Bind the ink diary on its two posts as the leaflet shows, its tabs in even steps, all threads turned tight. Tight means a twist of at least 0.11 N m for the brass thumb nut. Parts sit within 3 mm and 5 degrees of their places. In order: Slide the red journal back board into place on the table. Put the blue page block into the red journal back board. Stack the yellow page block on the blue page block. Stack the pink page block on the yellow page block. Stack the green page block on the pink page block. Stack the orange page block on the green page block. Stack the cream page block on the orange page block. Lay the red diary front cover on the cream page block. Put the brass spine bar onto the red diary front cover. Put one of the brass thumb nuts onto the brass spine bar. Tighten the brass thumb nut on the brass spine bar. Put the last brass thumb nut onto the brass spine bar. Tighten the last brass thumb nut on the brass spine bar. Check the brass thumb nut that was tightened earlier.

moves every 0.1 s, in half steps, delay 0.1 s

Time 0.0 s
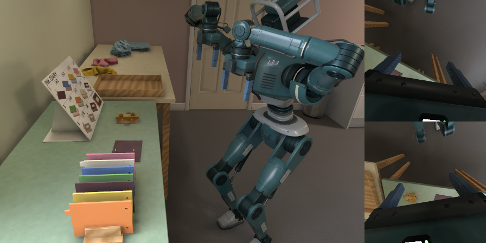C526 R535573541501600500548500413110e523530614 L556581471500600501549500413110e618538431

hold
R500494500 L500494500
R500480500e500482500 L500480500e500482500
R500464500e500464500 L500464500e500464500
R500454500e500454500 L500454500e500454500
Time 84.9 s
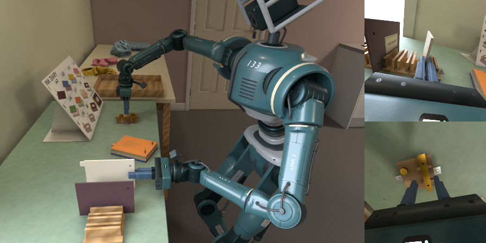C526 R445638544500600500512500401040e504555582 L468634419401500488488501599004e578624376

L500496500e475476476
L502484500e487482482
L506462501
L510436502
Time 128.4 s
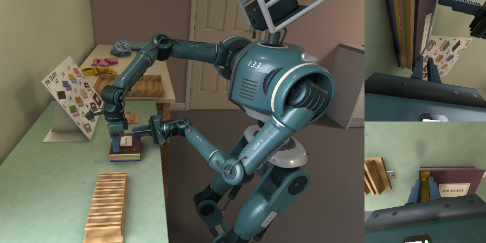C526 R450640462499600500486500599019e486553519 L460638492404523513477403504012e557631425

R498504500498612500500e500502502
R500504500498610500500
R500504500498610500500
R500504500498610500500e498504500
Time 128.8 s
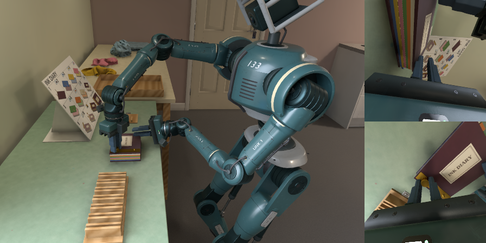C526 R450640462499600500555500584019e486552519 L460638492404523513477403504012e557630425

R500504500498610500500
R500504500498610500500
R500504500500610500500
R500504500500604500500
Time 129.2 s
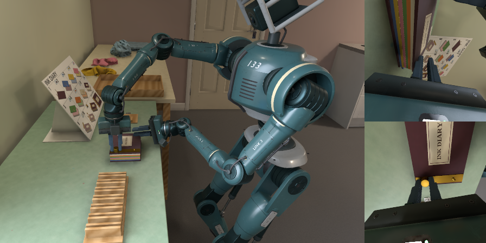C526 R450640462500600501600500507019e486551518 L460638492404523513477403504012e557630425

R500504500500566500500
hold
hold
hold
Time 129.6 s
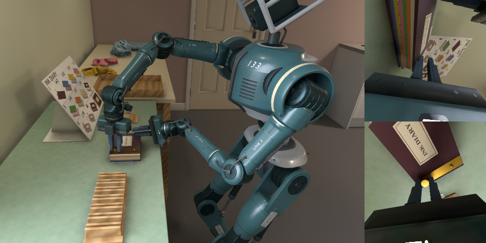C526 R450640462500600501597500477019e487550517 L460638492404523513477403504012e557630425

R500504500500500500510
hold
hold
hold
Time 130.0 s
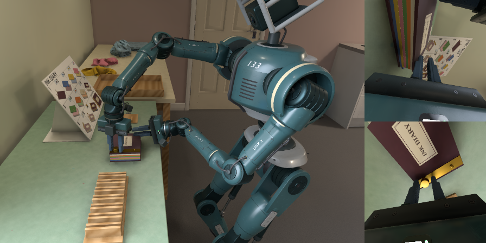C526 R450640462500600501597500477029e487551517 L460638492404523513477403504011e557630425

R498500500500474500500
R498500500500430500500
R498500502500402498500
R500500500500392498500
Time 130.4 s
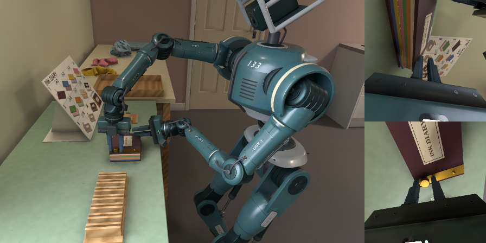C526 R450640462500600501598500520029e486552519 L460638492404523513477403504012e557630425

R500500500500390500500
R500500500500390500500
R498500502502390500500
R498502500502388500500
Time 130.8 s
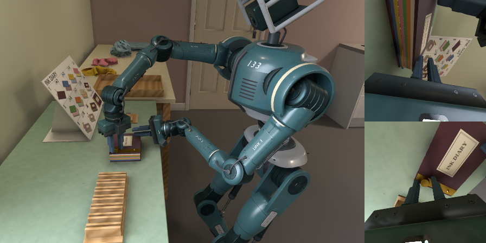C526 R450640462500600501551499586029e486555520 L460638492404523513477403504012e557630425

R498502500500390498500
R498500500500390498500
R500500502500390500500
R500502502502390500500
